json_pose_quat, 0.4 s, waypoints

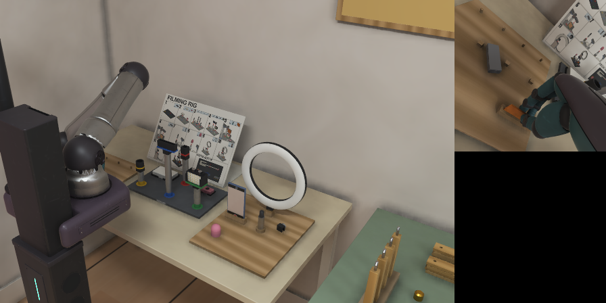R 316 313 806, 0 0 -100, 100 4 0, 0, tips 16 38 124, 25 51 126, 7 51 126, -10 40 61, -21 40 56. Base. Camera -679 -1016 1781, 72 50 -47, 58 -81 2
{"arm": {"position": [0.316, 0.313, 0.806], "rotation": [0.001, 0.691, 0.722, 0.000], "gripper": 0.000, "thumb": [0.016, 0.038, 0.124], "index": [0.025, 0.051, 0.126], "middle": [0.007, 0.051, 0.126], "ring": [-0.010, 0.040, 0.061], "little": [-0.021, 0.040, 0.056]}, "base": [0.000, 0.000, 0.000]}

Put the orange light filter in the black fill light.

{"arm": {"position": [0.316, 0.313, 0.828], "rotation": [0.000, 0.691, 0.723, 0.000], "thumb": [0.017, 0.055, 0.118], "index": [0.022, 0.041, 0.122], "middle": [0.006, 0.041, 0.121], "ring": [-0.010, 0.040, 0.058], "little": [-0.021, 0.040, 0.053]}}
